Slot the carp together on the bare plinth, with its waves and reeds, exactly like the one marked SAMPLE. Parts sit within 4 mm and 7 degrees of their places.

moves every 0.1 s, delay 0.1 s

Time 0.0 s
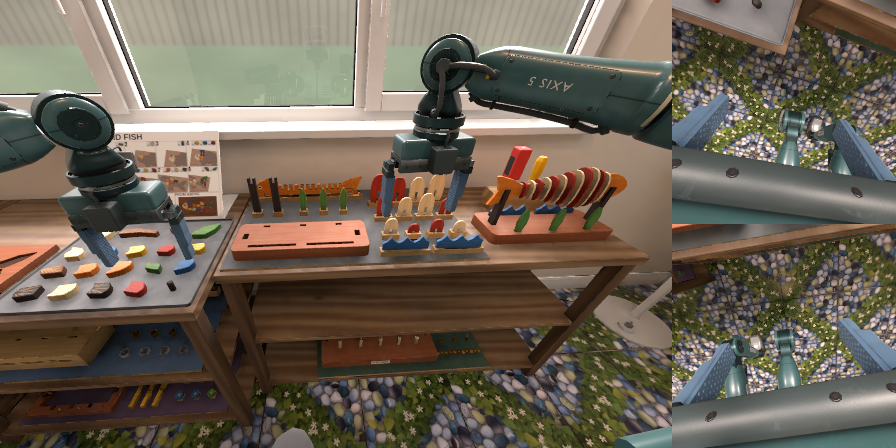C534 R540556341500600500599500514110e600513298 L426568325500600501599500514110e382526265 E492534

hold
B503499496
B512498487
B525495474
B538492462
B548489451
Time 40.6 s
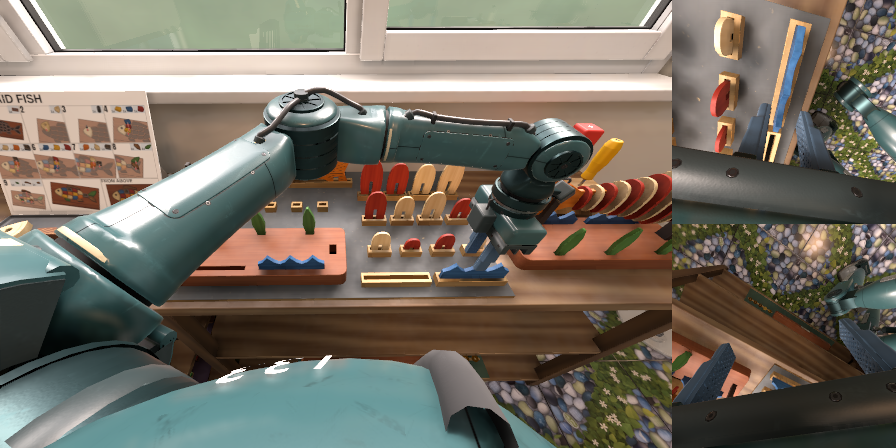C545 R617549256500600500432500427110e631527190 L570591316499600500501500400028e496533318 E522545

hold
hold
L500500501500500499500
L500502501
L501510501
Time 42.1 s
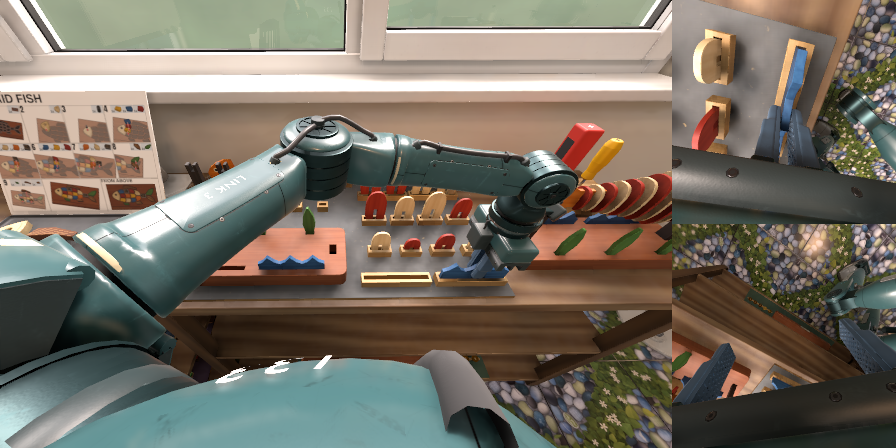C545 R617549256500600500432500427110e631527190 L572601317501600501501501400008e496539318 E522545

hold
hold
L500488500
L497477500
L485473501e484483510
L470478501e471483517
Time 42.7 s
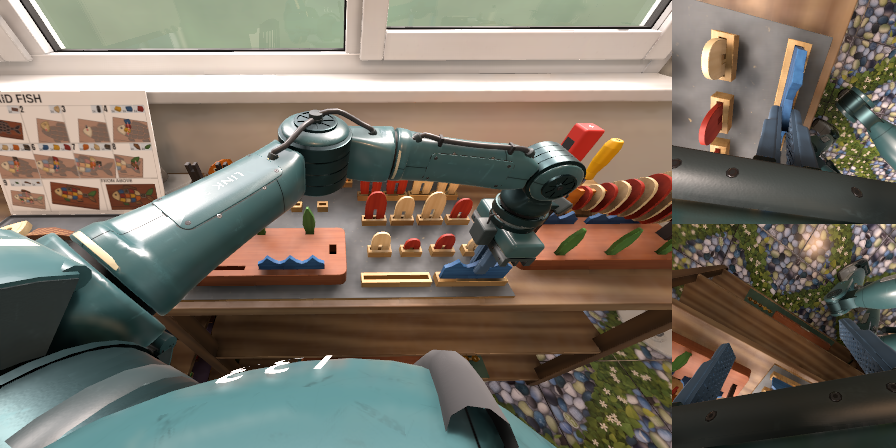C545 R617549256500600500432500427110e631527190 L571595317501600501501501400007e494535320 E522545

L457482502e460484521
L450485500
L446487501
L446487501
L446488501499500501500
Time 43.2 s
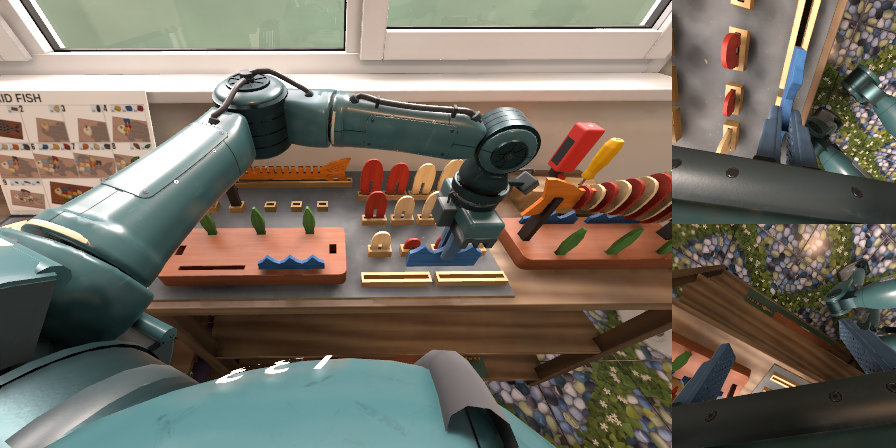C545 R617548256500600500432500427110e631527190 L547586317502600502501502400007e469529330 E522545

L446488500
L446488500e447491503
L446488501
L446491501
L445495501
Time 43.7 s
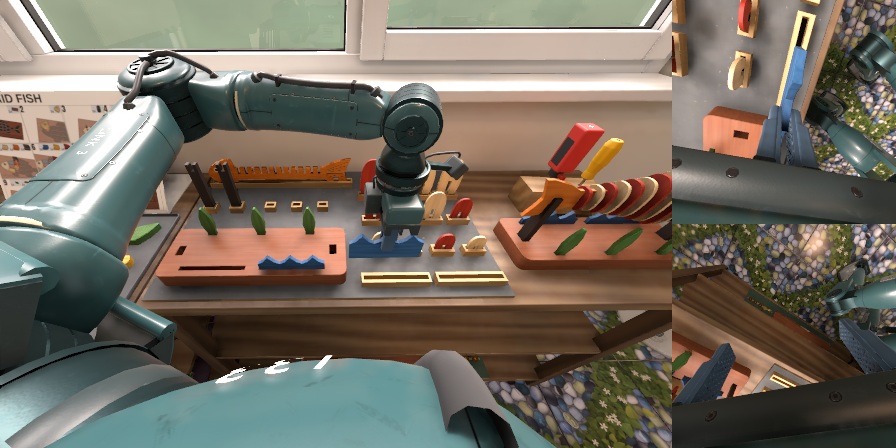C545 R617549256500600500432500427110e631527190 L520580318502600501501501400007e442526331 E522545

L445498501
L445499501
L444500501
L444501501e442504472
L445501500
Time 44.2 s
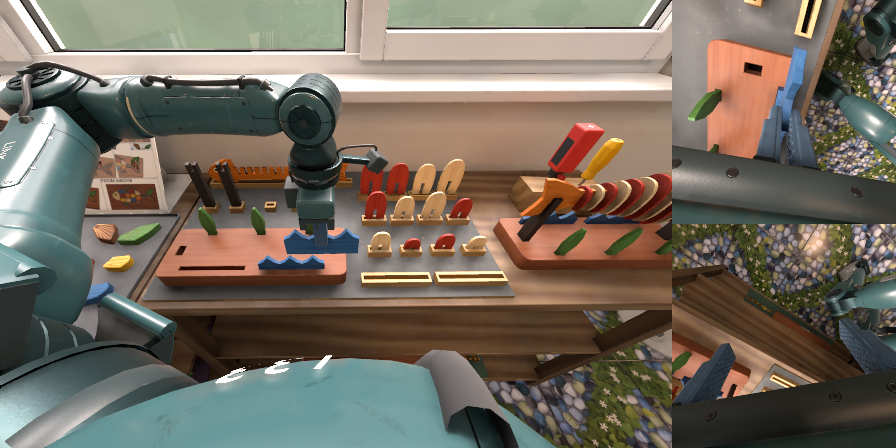C545 R617549256500600500432500427110e631527190 L491579319501600501501501400007e412529321 E522545

L445500500
L444500501
L445501501
L445501501
L446503501
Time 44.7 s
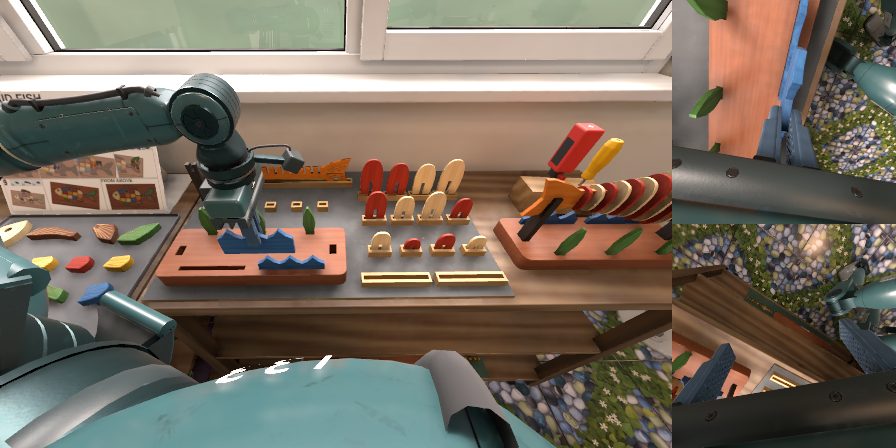C545 R617549256500600500432500427110e631527190 L462579319501600501501501400007e387534298 E522545

L451513501
L460524501
L473527500
L485523500500500500500
L494514500
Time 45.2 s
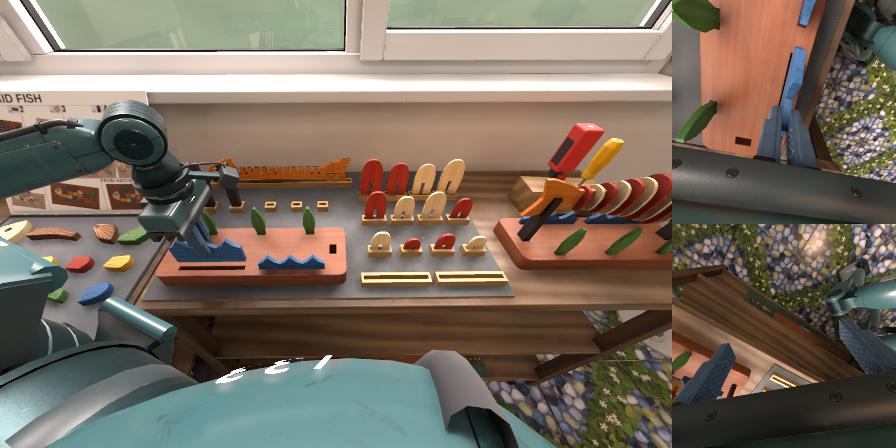C545 R617549256500600500432500427110e631527190 L442588320501600501501501400007e378538279 E522545

hold
hold
hold
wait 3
L501500501
hold
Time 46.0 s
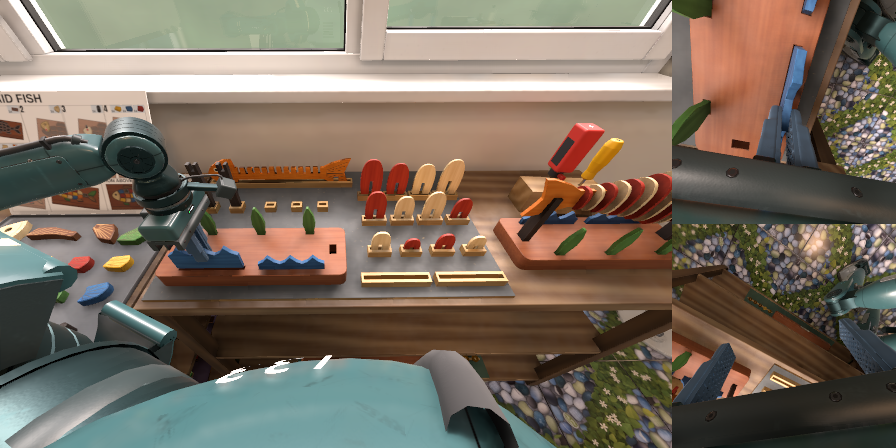C545 R617549256500600500432500427110e631527190 L441591320501600501501501400007e377538279 E522545

L500500500
hold
hold
L500501500
L499503501
L499504501
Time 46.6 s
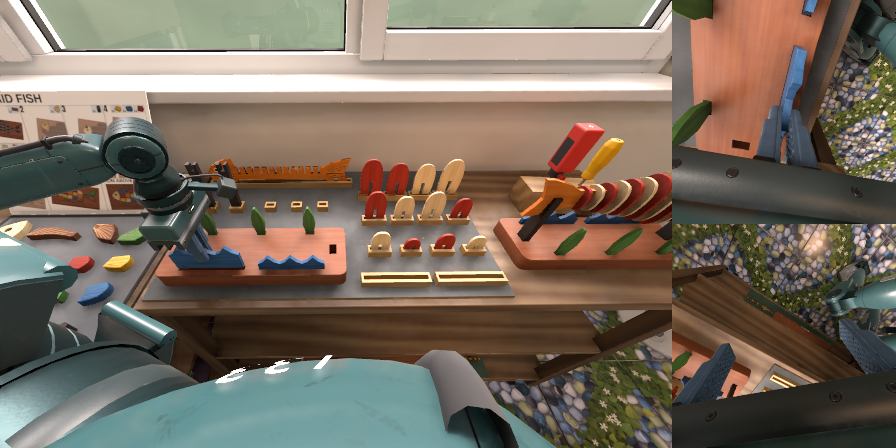C545 R617549256500600500432500427110e631527190 L441591320501600501501501400007e377538279 E522545

L500503500
L501502499
L501501497
L500501497
L500501497
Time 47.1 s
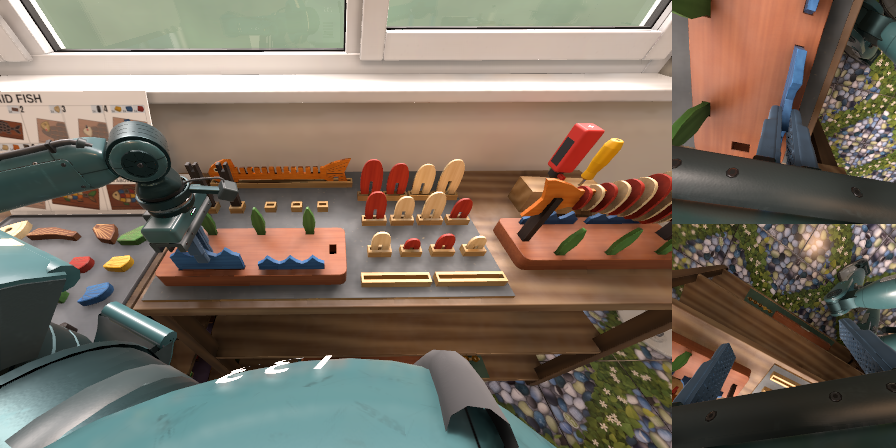C545 R617549256500600500432500427110e631527190 L441592320501600501501501400007e377538278 E522545

hold
hold
L500501499
L500502500
L499502500
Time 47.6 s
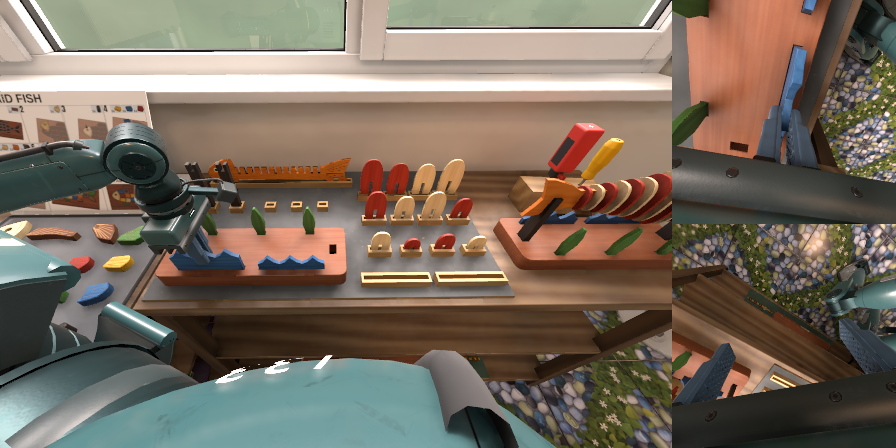C545 R617549256500600500432500427110e631527190 L441592320501600501501501400007e377538278 E522545

L498501500
L499501500
L500502500
L500503500
hold
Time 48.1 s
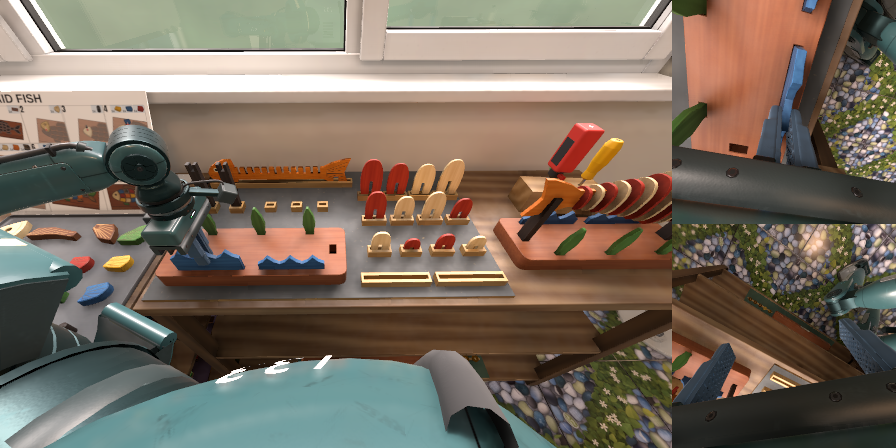C545 R617549256500600500432500427110e631527190 L441593320501600501501501400007e377538278 E522545

hold
hold
L500504500
L500508500
L500511500
L501511500
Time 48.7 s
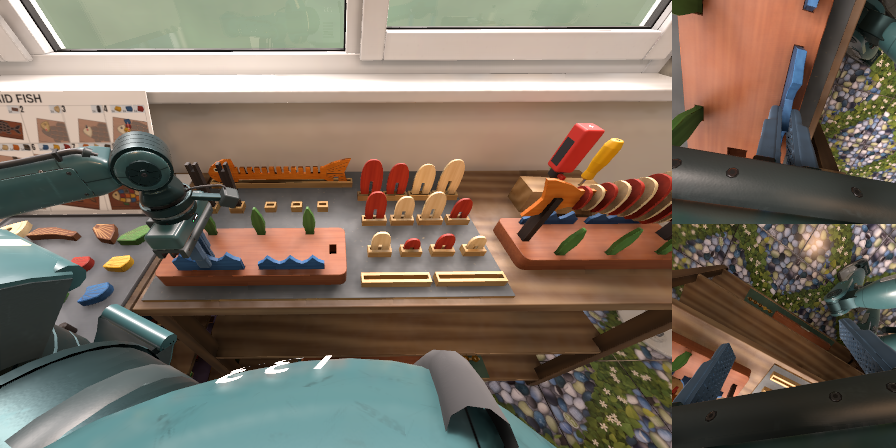C545 R617549256500600500432500427110e631527190 L441596320501600501501501400007e377538278 E522545

L501507500
L500503500
hold
L500501500
L500501500500500500510
hold
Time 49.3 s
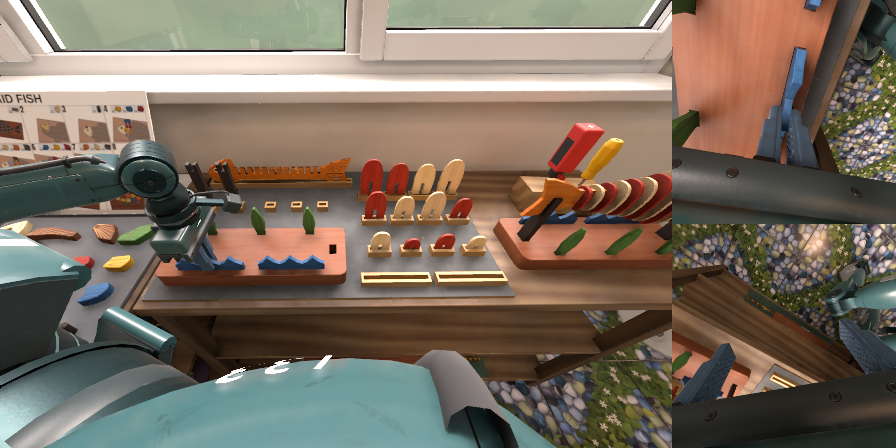C545 R617549256500600500432500427110e631527190 L441598320501600501501501400007e377538279 E522545

hold
hold
L500498500
L500489500
L500479501500500500517
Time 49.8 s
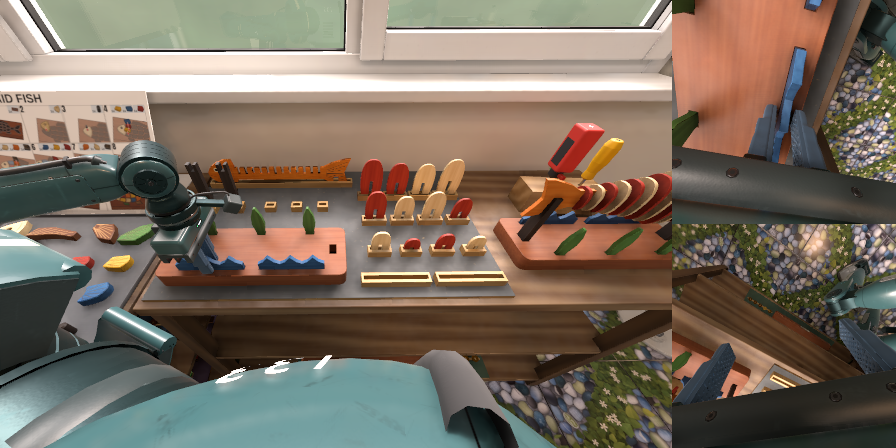C545 R617549256500600500432500427110e631527190 L441598320501600501501501400017e377538279 E522545

L498472505
L495469512
L491469524
L487470534
L484475541
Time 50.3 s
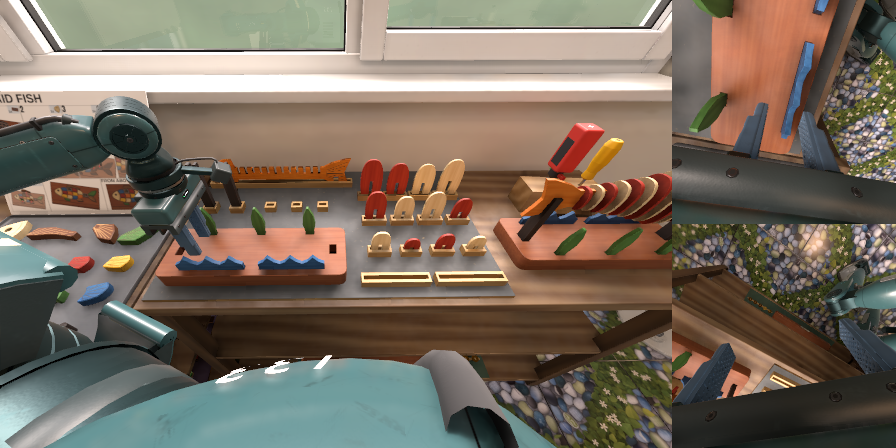C545 R617549256500600500432500427110e631527190 L439582327501600501501501400034e379537282 E522545

L482480543
L481484545
L481485546
L481487547
L481489547e515492525
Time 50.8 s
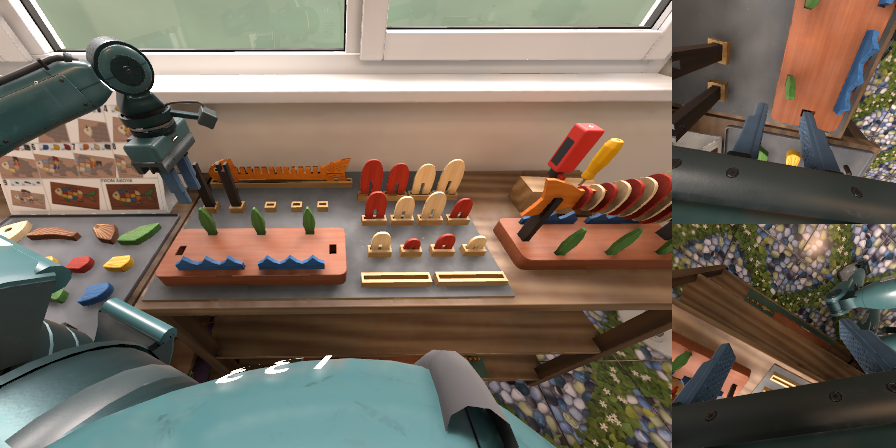C545 R617549256500600500432500427110e631527190 L429572350502600500500500400034e384536293 E522545

L480492547e517491524
L481496545e517492524
L484501537501500501500e515496520
L489503526e512498516
L494503513e506497507
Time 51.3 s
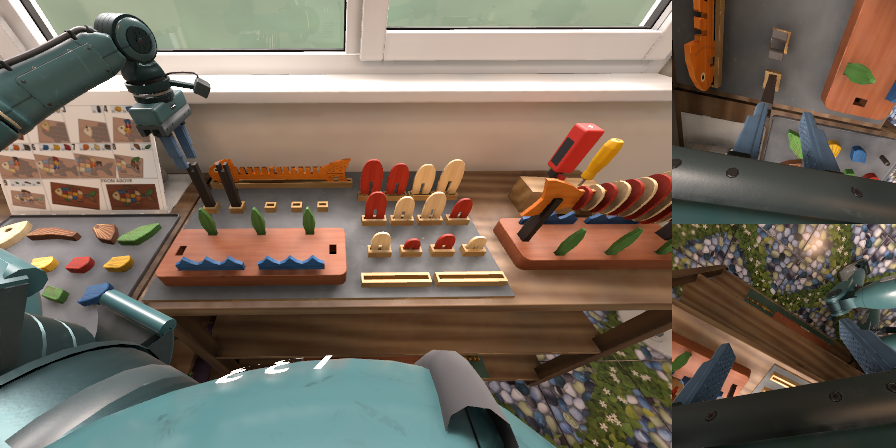C545 R617549256500600500432500427110e631527190 L421570371501600500500500400034e392533304 E522545

L498502505e502499503
hold
L500501500500500501500
hold
L504500500
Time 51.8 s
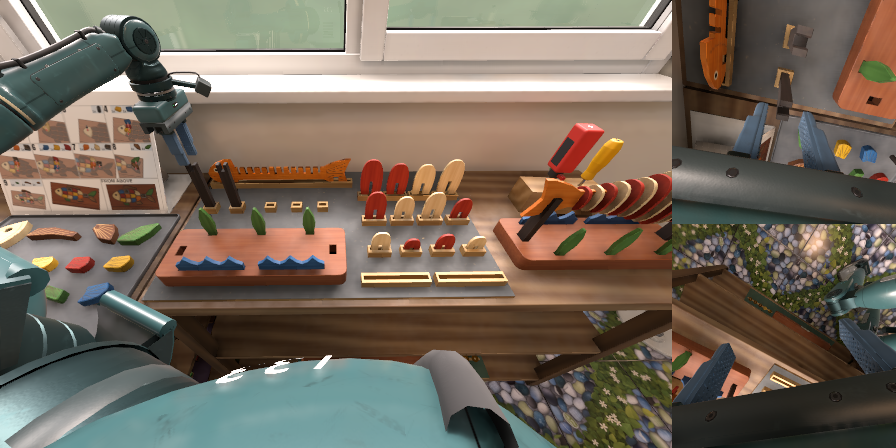C545 R617549256500600500432500427110e631527190 L420570374500600501500501400034e393532305 E522545

L523498500
L542497501500499500500
L543499501
L532502500500499500500
L517502500
